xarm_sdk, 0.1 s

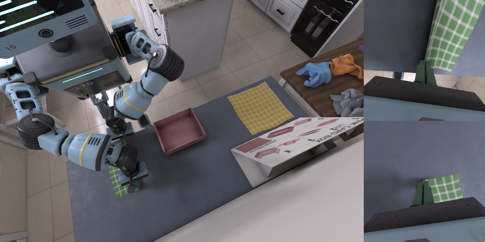R 634 19 32, 30 -20 -93, -1 -98 21, 2. L 403 19 29, 8 -20 -98, -1 -98 20, 2. Base. Camera 809 214 819, -43 13 -89, 41 91 -6
right.set_servo_cartesian([633.8, 19.0, 31.8, 167.1, -17.2, 3.6])
right.set_gripper_position(15)
left.set_servo_cartesian([403.4, 19.3, 29.1, 168.2, -4.8, 0.4])
left.set_gripper_position(15)
base.move(0.0, 0.0, 0.0)

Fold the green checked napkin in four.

right.set_servo_cartesian([634.0, 31.0, 24.4, 166.1, -17.3, 3.9])
right.set_gripper_position(123)
left.set_servo_cartesian([402.7, 30.3, 21.2, 167.2, -4.7, 0.5])
left.set_gripper_position(123)
base.move(0.1, 0.0, 0.0)
